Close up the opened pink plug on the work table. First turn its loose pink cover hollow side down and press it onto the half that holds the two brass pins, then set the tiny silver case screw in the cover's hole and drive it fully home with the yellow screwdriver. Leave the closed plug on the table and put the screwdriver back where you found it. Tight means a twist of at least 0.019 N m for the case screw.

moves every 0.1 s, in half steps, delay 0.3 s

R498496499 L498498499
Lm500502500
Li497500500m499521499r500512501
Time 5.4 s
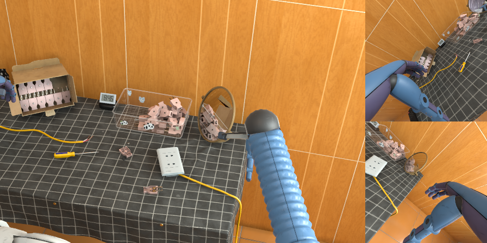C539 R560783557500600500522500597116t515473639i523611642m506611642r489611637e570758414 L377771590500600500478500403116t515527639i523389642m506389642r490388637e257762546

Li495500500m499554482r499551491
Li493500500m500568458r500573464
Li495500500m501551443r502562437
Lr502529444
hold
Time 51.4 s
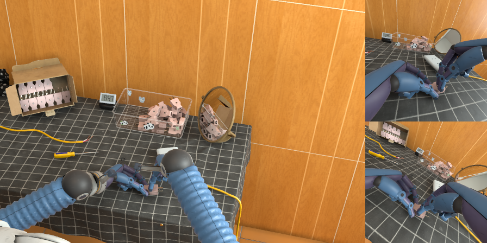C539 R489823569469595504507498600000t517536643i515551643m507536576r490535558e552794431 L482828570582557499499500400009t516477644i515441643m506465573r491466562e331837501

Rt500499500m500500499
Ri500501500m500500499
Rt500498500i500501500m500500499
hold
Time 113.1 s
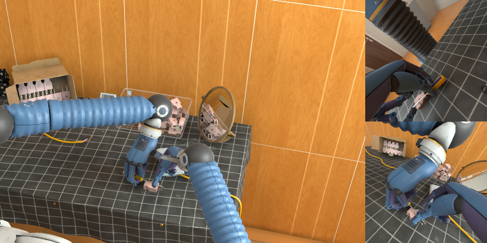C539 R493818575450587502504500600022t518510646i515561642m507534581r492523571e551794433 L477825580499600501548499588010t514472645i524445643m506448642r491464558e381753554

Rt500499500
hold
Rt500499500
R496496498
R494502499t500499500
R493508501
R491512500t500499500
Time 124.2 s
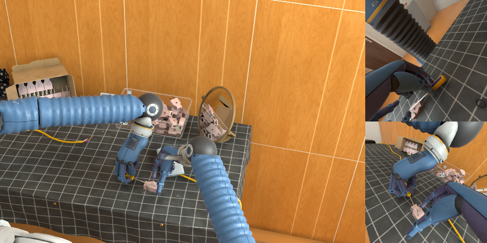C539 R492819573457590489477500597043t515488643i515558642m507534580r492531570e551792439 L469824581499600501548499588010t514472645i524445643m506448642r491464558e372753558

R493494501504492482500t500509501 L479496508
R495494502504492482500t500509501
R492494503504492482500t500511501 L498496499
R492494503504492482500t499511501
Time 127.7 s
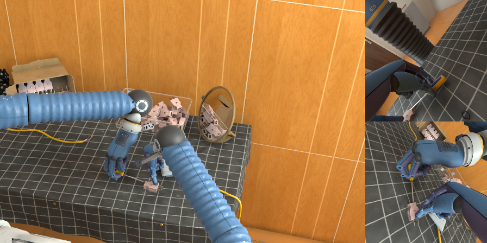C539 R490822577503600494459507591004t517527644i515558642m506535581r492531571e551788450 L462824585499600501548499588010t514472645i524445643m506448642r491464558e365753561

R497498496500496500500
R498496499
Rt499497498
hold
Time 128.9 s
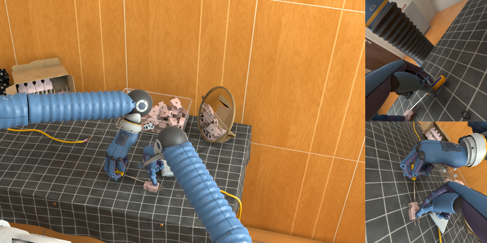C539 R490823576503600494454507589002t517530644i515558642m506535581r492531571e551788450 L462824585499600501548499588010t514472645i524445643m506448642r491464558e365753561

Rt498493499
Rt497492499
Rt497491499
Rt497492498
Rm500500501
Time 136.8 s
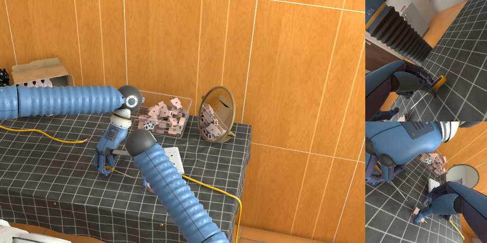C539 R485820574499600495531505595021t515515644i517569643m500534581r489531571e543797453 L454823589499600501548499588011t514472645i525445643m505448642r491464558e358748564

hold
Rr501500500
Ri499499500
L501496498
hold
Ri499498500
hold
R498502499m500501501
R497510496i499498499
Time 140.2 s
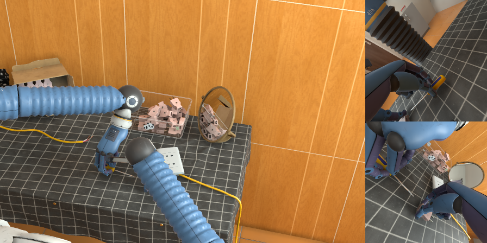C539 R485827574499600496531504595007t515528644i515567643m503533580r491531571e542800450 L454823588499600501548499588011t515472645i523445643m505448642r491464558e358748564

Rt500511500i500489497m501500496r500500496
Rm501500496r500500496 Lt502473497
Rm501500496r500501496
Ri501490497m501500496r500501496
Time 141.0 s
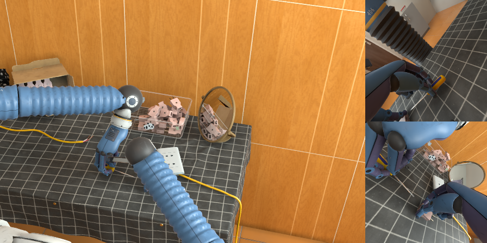C539 R485827574498600495531505595005t516530645i514565642m506534576r491533564e542800450 L454823588499600501548499588011t514472645i523445643m505448642r491464558e358748564

R497494496t499509500m501500496r500501497
R496494494e504496502
R495496491500498500500
R494496489500492500500t498508500r500502499
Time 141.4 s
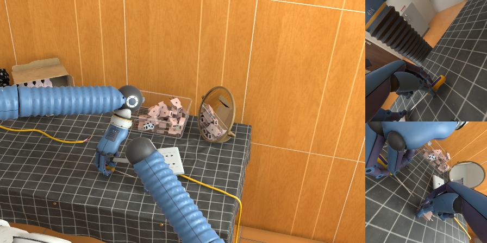C539 R485827573498600495531505595005t516529644i515565642m506534575r491533560e542800450 L454823588499600501548499588011t514472645i523445643m505448642r491464558e358748564

R493494488500482500500
R493496486500474500500
R495496487500468500500
R497496488500468500500
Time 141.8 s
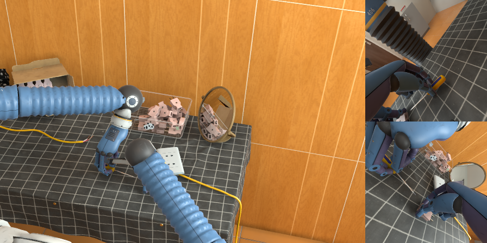C539 R484827572498600495527506596005t516530644i515565642m507534575r491535558e543799449 L454823588499600501548499588011t514472645i523445643m505448642r491464558e358748564

R498496490500468500500
R499496493500470500500
R498496495501478503500
R497496496501488503500
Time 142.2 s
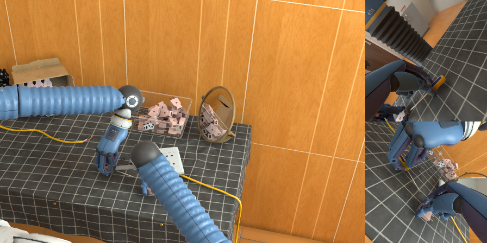C539 R484827569500600494505506600005t516530645i515565642m507534575r491536558e547795446 L454823588499600501548499588011t514472645i523445643m505448642r491464558e358748564

hold
hold
R498498499 L496496498
Rt497508499i502491498
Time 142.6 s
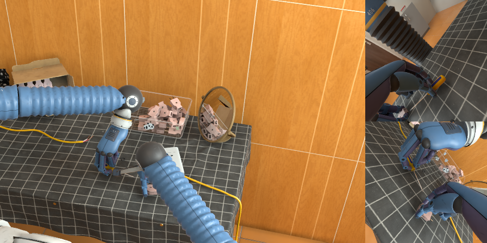C539 R484827568500600495492505600005t516530645i515565642m507534575r491536558e549793444 L454823588499600501548499588011t514472645i523445643m505448642r491464558e358748564

hold
hold
hold
hold
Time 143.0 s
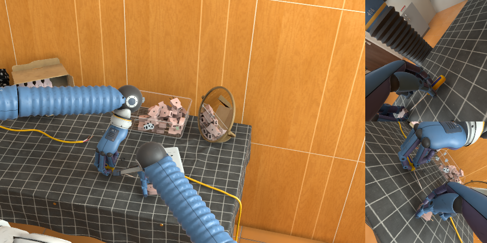C539 R484827568500600495492505600005t516530644i515565642m507534575r491536558e549793444 L454823588499600501548499588011t514472645i523445643m505448642r491464558e358748564

Rt499504500i500495499m500500498
Rt501500500i499500500m500500499
Rt500499500i500501500m500500499
Rm500500499
Rt499499500i501501500m500500499
Rt499498500
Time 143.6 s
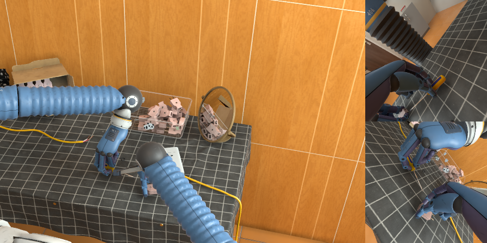C539 R484827568500600495492505600006t516529644i515565643m506534575r491536558e549793444 L454823588499600501548499588011t514472645i523445643m505448642r491464558e358748564

Rt498494500i500505499m501500500r500500501
Rt498487500i499507499m500500502r500498505
Rm500500503r500498506 L498496499
Rt499492500i500501500r500498507
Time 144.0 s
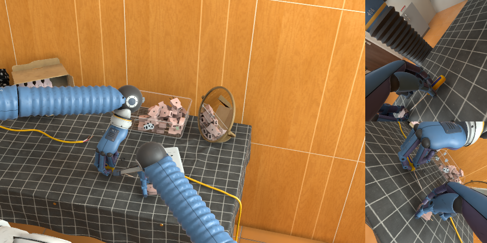C539 R484827568500600495492505600008t516528644i516567643m506534576r491536558e549793444 L454823588499600501548499588011t514472645i523445643m505448642r491464558e358748564

Ri500497500m501501502r500498506
Rt499498499i500496500m500501502r500498505 Lt501473497m501511494
Ri500496500m500501502r500498504
Rm500501502
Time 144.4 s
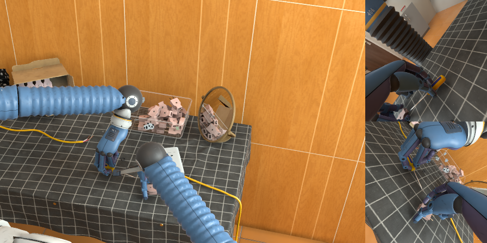C539 R484827569500600495492505600021t516517644i515573642m506533578r491534564e549793444 L454823589499600501548499588011t514472645i523445643m505448642r491464558e358748564

Ri500497500
R499494497
R499480497
R498464499 Lt503473498
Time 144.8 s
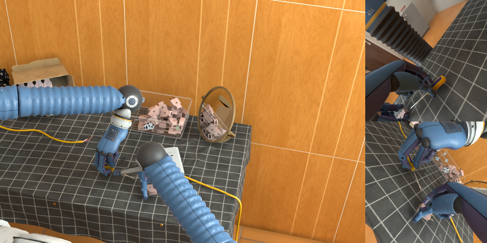C539 R484827569500600495492505600017t516518644i515568642m506533580r491531570e549793444 L454823589499600501548499588010t513472644i523445643m507448642r491464558e358748564

R498456499
R498458499m500501502
R498472499t499497499
Lt504474496
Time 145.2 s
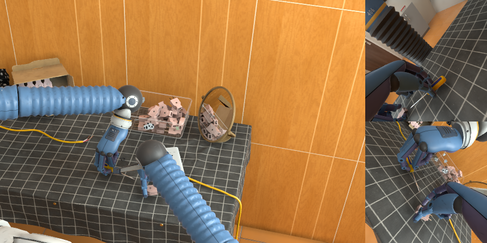C539 R484824568500600495492505600016t516519644i515567642m506533580r491531570e550792445 L454823588499600501548499588010t513472645i523445643m507447642r491464558e358748564

hold
hold
hold
hold
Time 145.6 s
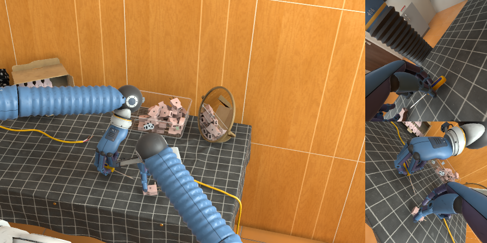C539 R484818568500600495492505600017t516519644i515567642m506534581r491531570e550790446 L454823588499600501548499588010t513472645i523445643m507448642r491464558e358748564

R502496505496486503500t499503499i500498500 L500496487500492500500
R507496510496474505500t499505499i500494500 L501496474500484500500
R510498511497468507500t499505499i500491500 L499496469498480499500
R508500511496466509500i500499500 L499496469498480499500e488510501
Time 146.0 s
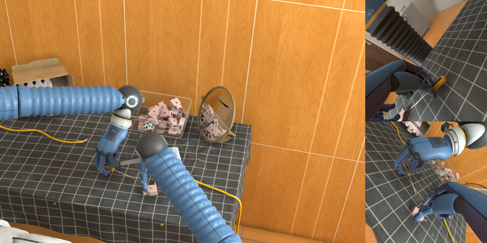C539 R484818568500600495492505600017t516519644i515567642m506534581r491531570e550790446 L454823588499600501548499588011t514472644i523445643m507448642r491464558e358748564

R507498512496466509500t499505499i500497499m500500498r500501498 L499496469500480500500i497516493
R507496512496466509500t499500499i500498500m500500501r500500501 L501496470501480498500
R507498512496466509500m500500501r500500501 L502498468499480497500
R507498512496466509500t498497499i499497500 L499498469498478499500
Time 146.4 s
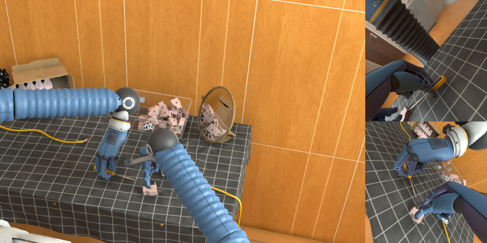C539 R485819571497600491470507595006t517526644i515560642m506535581r491531570e552787447 L454823583499600500536500593011t514472644i523445643m507448642r491464558e354750565

R507498512494466508500i499497500 L499496469498478499500
R508498511494466508500 L501494470500480500500
R508498511494468508500i500498500 L501496470500480500500t504473498m498512494
R509498513497468507500e488498534 L499496469498480499500e485510499
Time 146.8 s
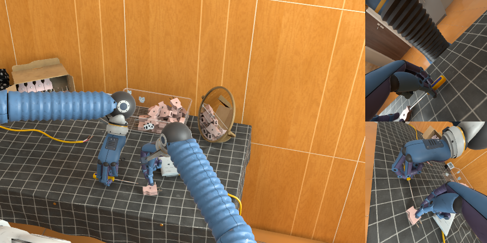C539 R487819573493599487447508584002t517529644i515559642m506535581r491531571e552786451 L455823576499600501522500598011t514472644i524445643m507448642r491464558e349753565

R507498512497466507500 L499496469498480499500
R508498511494466508500 L501494470499480497500
R507498512494466508500 L501496470501480498500
R506498511497468507500t499497499 L500496471500480500500
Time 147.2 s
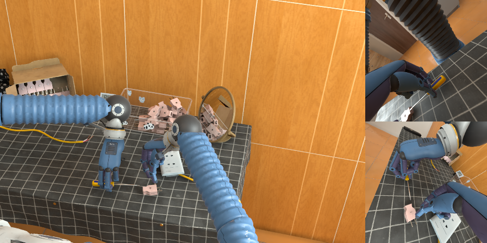C539 R489820576492598482428507569002t516529644i515557642m506535581r491531571e550785457 L455823570499600500507500600010t514472645i523445643m506448642r491464558e344755565

R504496506498480504500 L500496480
L497496492498496499500
hold
L498496499
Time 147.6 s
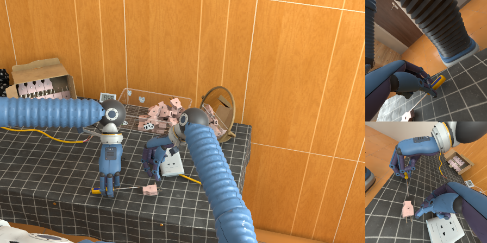C539 R491820578491597476413504549001t516529644i515557642m506535581r491531571e546785465 L456823564499600500492499600010t515472645i523445643m505448642r491464558e339757566

hold
Lm500510494
R498496499
hold
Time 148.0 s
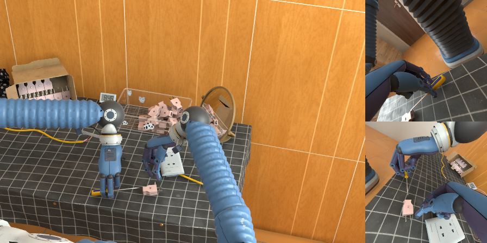C539 R491820578491597475411504546001t517529644i515557642m506535581r491531571e545785466 L456823563499600500490500600010t515472645i523445643m505448642r491464558e339757566

hold
R500504500
R500512500
R500516500
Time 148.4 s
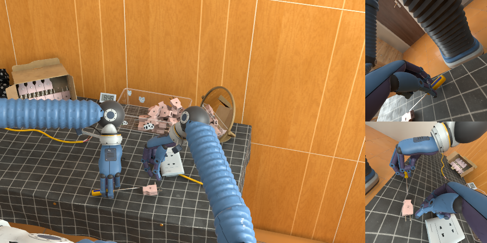C539 R491820578491597475411504546001t517529644i515557642m506535581r491531571e545785466 L456823563499600500490500600010t515472645i523445643m506448642r491464558e339757566

R501514498
R501514498
R500514500
R498508499
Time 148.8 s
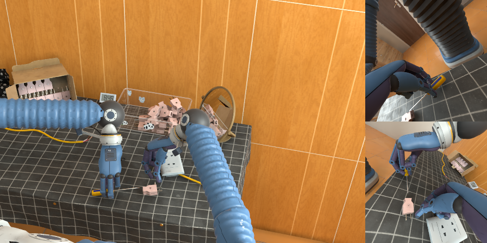C539 R491823579491597476411504546001t517529644i515557642m506535581r491531571e545786466 L456823563499600500490500600010t515472645i523445643m506448642r491464558e339757566

Lt502473496m500510495
R498494499500500500500
R498494499
hold
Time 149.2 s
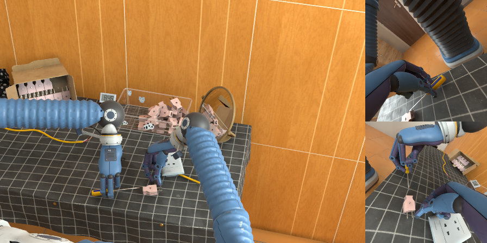C539 R492826579491597475411504546001t517529644i515557642m506535581r491531571e544787465 L456823563499600500490500600010t515472645i523445643m506448642r491464558e339757566

hold
R498498499
R498502499499500497500
R496504498497498496500
R496502498498498495500
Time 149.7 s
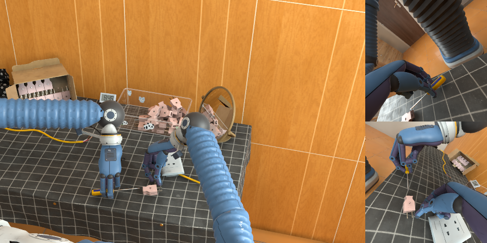C539 R492826579491596475411504546001t517529644i515557642m506535581r491531571e544787465 L456823563499600500490500600011t514472644i523445643m506448642r491464558e339757566

hold
hold
hold
hold
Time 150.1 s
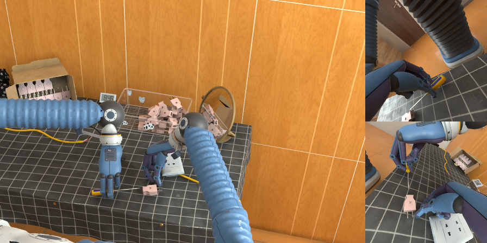C539 R492827579494596474411507545001t517529644i515557642m506535581r491531571e544787466 L456823563499600500490500600011t514472644i523445643m506448642r491464558e339757566

hold
R501496498502502505500
R501496498505504509500
hold
R498494499501500503500
hold
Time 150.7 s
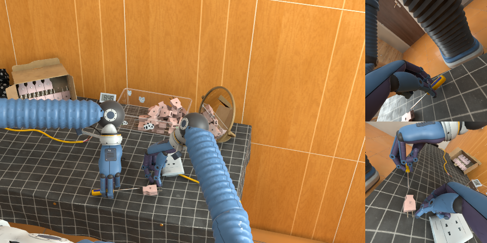C539 R492827578492596475411504546001t517529644i515557642m506535581r491531571e544787466 L456823563499600500491500600011t514472644i523445643m506448642r491464558e339757566

hold
L498496499
hold
hold
Rt499503498i500497500
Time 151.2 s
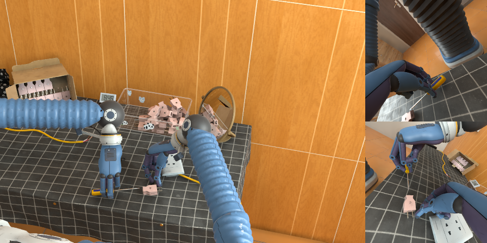C539 R492827579489596476412502547001t517529644i515557642m506535581r491531571e544788465 L456823563499600500490500600011t514472644i523445643m506448642r491464558e339757566

Rt499505498i500495500
Rt499505498
Rt498503498i500495500
Rt498501499i500498499
Rt499502499i501495497m500499498r500500498
Rm500500496r500500496
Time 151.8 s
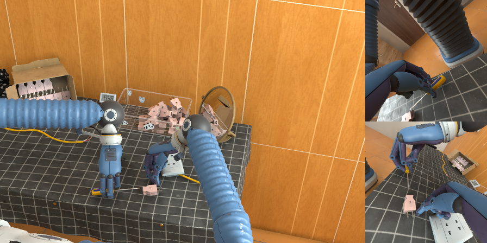C539 R492827578489596476412502547000t517537643i515553642m506535581r491531571e544788465 L456823563499600500491500600011t514472644i523445643m506448642r491464558e339757566

Rt499503500i501493498m501500496
Ri500494499m501500496r500501496
Lt504473498
Rt499504499m500500496r500501497
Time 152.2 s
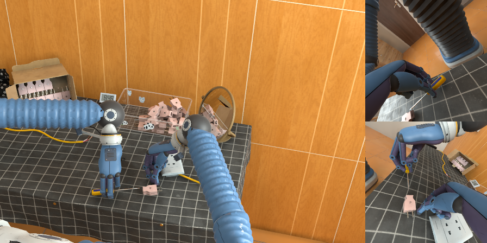C539 R492827579489596476412502547000t517539643i516553642m506535580r491532569e544788465 L456823563499600500491500600011t514472644i523445643m506448642r491464558e339757566

hold
R498490499
R498484499t498503500m500500496
R498478499i500495499m500500496
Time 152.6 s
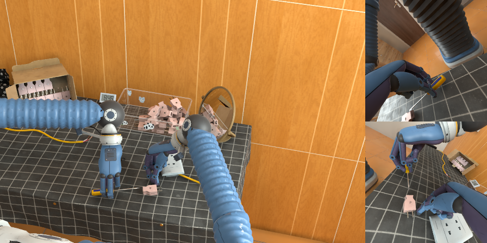C539 R492827579489596476412502547000t517538643i515552642m507535579r491533565e544788465 L456823563499600500491500600010t515472645i523445643m506448642r491464558e339757566

R499472497
R497466496m500500496
R495464496503498499500i501495498
R495474491510492498500
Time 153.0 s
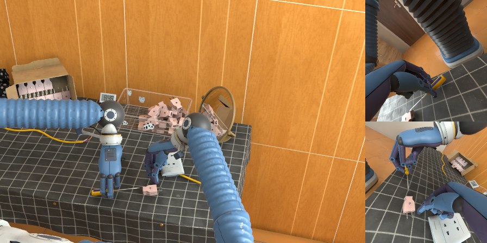C539 R492825579489596476412502547000t517540643i515551642m506535577r491533564e545787465 L456823563499600500490500600010t515472645i523445643m506448642r491464558e339757566

R494484489520484496500
R492490485525480494500
R492490485528478493500t499503499e512498479
R492492485528476493500i500496498
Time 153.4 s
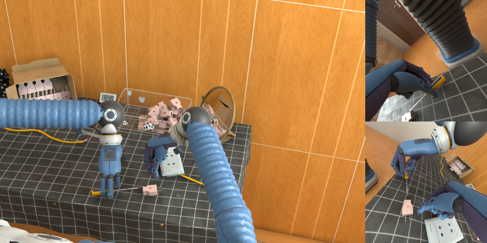C539 R491819578491597479410501544000t517539643i515551643m506535576r491533564e546786464 L456823563499600500491500600010t515472645i523445643m506448642r491464558e339757566

R492496485528476493500
R492498483528476493500
R494496484529476494500t499502499
R492496483529476494500t499501499i501496498
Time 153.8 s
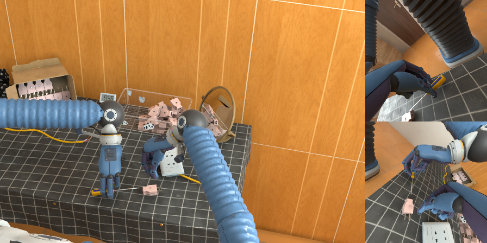C539 R491818576497600497404498530000t517540643i515551643m506535576r491533564e549785459 L456823563499600500490500600010t515472645i523445643m506448642r491464558e339757566

R492498483527478495500 Lt502474497i498516493
R496500485529482496500
R496500485531484499500
R497502483535484501500i500496499
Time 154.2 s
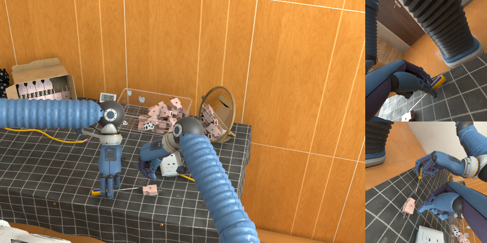C539 R489818574501598518401499512000t517540643i515552643m506535575r491533564e551786452 L456823563499600500490500600010t515472645i523445643m506448642r491464558e339757566

R499504484535486501500t499500499
R500504487534488503500
R500504487534486503500t499499499
R499506488535486501500
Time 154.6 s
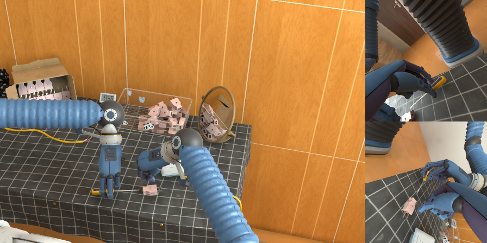C539 R489818572499592540400499499000t517541643i515552643m506535575r491533564e554787442 L456823563499600500490500600010t514472645i525445643m506447642r491464558e339757566

R499504488532488502500 Lt504473497i496514494
R500502491522492501500
hold
hold
